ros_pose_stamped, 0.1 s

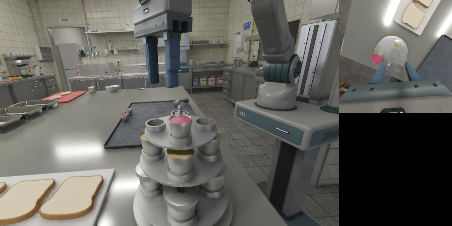R 644 227 1130, 2 0 -100, 28 -96 0, 53. Camera 728 522 1170, -29 -90 -33, -95 32 -5
pose: {position: {x: 0.6444, y: 0.2270, z: 1.1298}, orientation: {x: -0.990, y: -0.141, z: -0.009, w: 0.000}}
gripper: {position: 0.0529}

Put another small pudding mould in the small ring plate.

pose: {position: {x: 0.6506, y: 0.1741, z: 1.1117}, orientation: {x: -0.991, y: -0.136, z: -0.013, w: 0.002}}
